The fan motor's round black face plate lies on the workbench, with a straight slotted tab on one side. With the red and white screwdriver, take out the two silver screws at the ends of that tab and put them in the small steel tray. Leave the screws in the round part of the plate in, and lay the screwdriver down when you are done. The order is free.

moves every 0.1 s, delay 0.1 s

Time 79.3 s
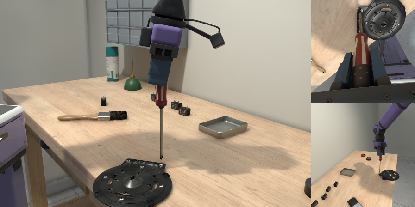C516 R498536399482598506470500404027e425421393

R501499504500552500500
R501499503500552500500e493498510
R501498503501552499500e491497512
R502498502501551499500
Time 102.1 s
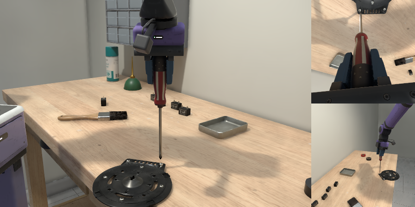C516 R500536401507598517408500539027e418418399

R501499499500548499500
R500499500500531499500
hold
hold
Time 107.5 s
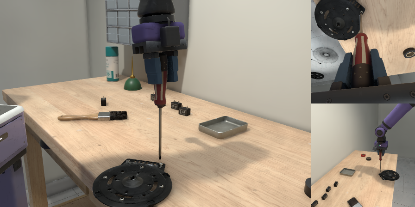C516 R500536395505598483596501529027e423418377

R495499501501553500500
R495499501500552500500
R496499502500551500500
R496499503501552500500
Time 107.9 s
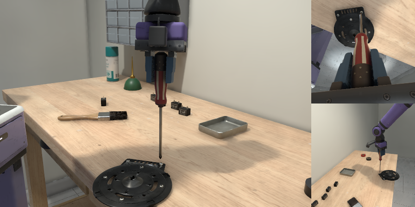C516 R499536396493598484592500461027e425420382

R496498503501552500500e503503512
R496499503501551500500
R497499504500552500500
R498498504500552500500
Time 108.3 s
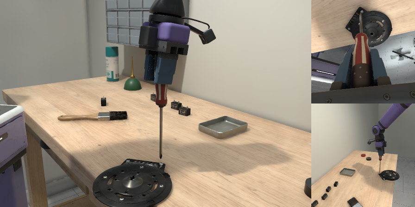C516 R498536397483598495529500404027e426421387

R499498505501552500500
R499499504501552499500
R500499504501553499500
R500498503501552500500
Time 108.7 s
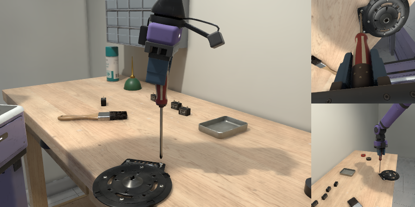C516 R498536399484598507462500408027e425420389

R501498503501552500500
R502499503500552500500
R502499502500553500500
R501499501501552499500
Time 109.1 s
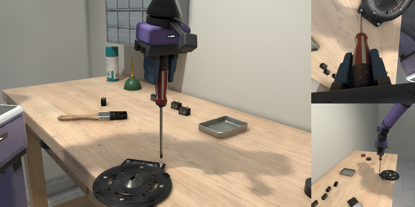C516 R499536400494598517404500472027e422419393

R502498501501552499500
R502498501500552500500
R502498500500552500500
R501498499500549499500
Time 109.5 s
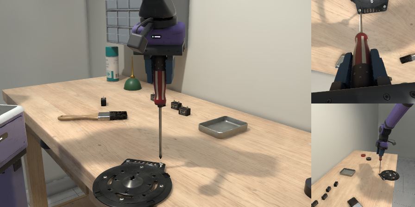C516 R500536401508598515412500548027e417418399

R500498499500530499500
hold
hold
R499499500500500500500
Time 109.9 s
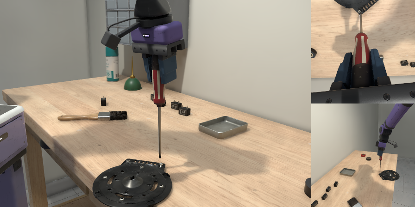C516 R501536400512598512428501569027e416418403

hold
R499499500
R500500498
R501501497
R500502497
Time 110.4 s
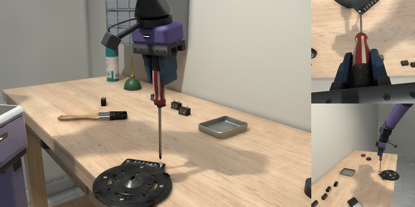C516 R501536400512598512428500569027e417418402

R499503499
R499503500
R499502500
R499502499
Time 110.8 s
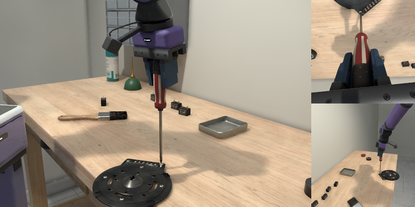C516 R501538399512598512428500569027e418419402

R499503500
R499502500
hold
hold
R499501500500492500500
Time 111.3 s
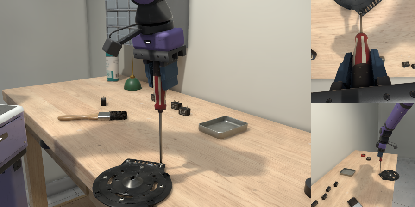C516 R501538399512598513428500569027e418419402

R499501500500483500500
R498501501500470500500
R497501501499458500500
R496501501499452500500
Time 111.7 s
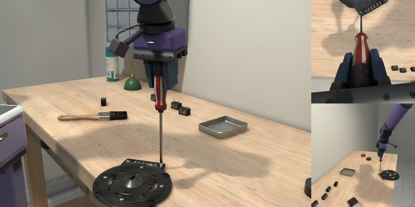C516 R501538400506598516406500534027e420419397

R496501500500452499500
R496501500500452499500
R497502500499452500500e510505492
R497502500499451499500e509505494
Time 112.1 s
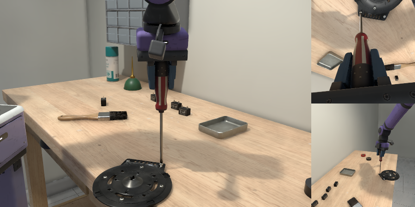C516 R499538399493598516407499465027e424420391

R497502499500451499500
R497502498500452499500
R498502498500453499500
R499502498500451499500
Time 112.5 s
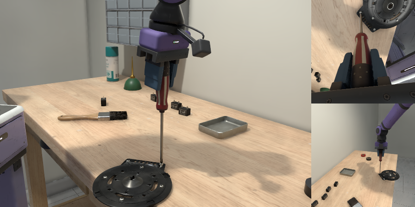C516 R498538399484598509445499417027e427421388

R499502498501454499500
R499502499501471499500
hold
R500502501501498499500
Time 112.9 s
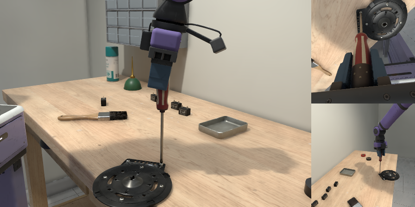C516 R498538397481598501493500400027e428422387

hold
R499500501
R498493501
R497486501
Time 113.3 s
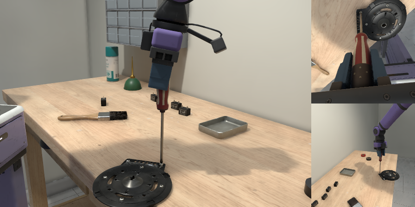C516 R498537398482598501494500400027e427421386

R497487501
hold
hold
hold
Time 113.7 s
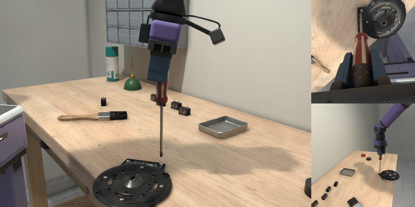C516 R498534398482598502494500400027e425420386

R493498503500520500500
R486498507500541500500
R477498511501549500500
R471499512501549500500
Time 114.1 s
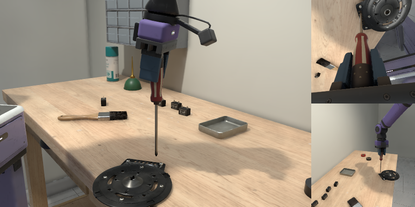C516 R491534401485598511440500420027e421417388

R468499512501549499500
R469500512501549500500
R476504510501549500500
R485507507500546500500
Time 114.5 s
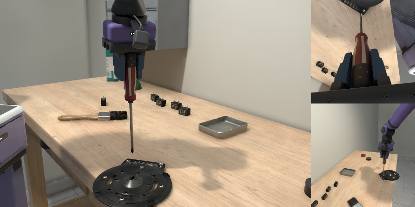C516 R480535406495598518404500472027e409412390

R492505503500529500500
hold
R499499500
hold
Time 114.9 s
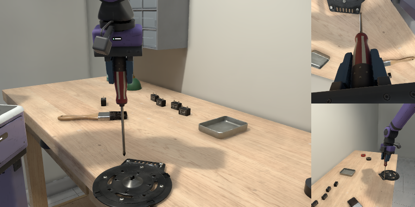C516 R479537406500598518400500497027e407411392

R499499500500500500500
hold
R501499498
R505500494
R506501493
R503502497
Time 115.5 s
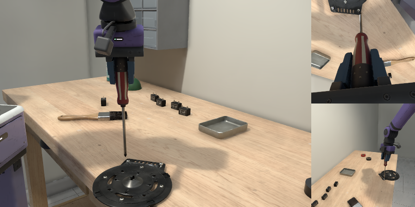C516 R480537405500598518400500498027e409412391

R500503500
R499503500
R499503500
R499503500
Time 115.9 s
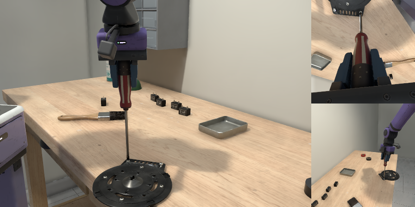C516 R481539404500598518400500498027e411413392

hold
R499502500
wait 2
R498503500500491499500
R498504501500482499500
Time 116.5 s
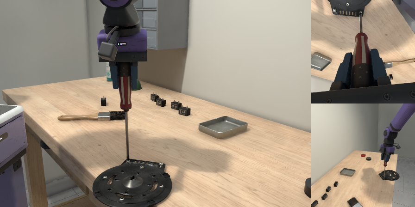C516 R481539404499598518400500493027e411413391

R499504501500486499500
hold
hold
R499504501500495499500
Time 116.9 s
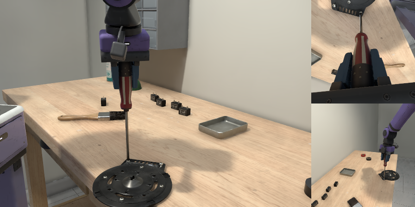C516 R481539404496598517402500480027e412413391

R499504501500491499500
R499503500501493499500
hold
hold
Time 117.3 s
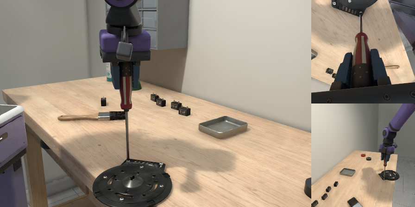C516 R481539404495598518404500472027e412413390

hold
R499503501500495499500
R498503501500491499500
R498503501500493499500
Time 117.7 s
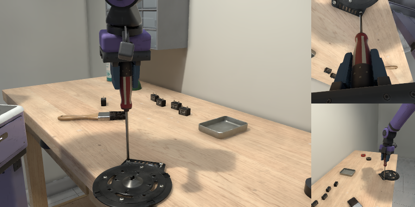C516 R480539404494598517406500467027e413413390

hold
R499503501501498499500
hold
hold
R499503501500494499500
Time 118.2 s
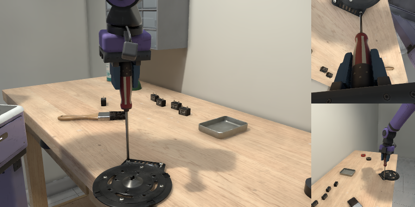C516 R480539404493598517407500464027e413413390

R499503501501490499500
R499503500501492499500
hold
hold
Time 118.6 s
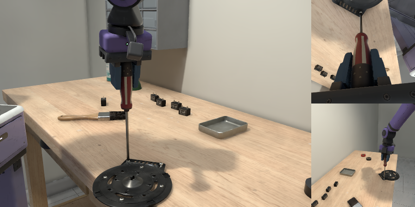C516 R480539404492598516410500457027e413414390

R498507502500497499500
R498511502500496499500
R498516502
R498519502501496499500
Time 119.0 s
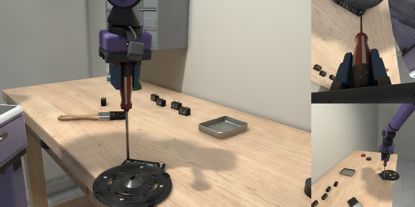C516 R480539404492598516410500455027e414414390

R498519502
hold
R498520502501497500500
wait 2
R497521502501494500500
R497522502501488500500
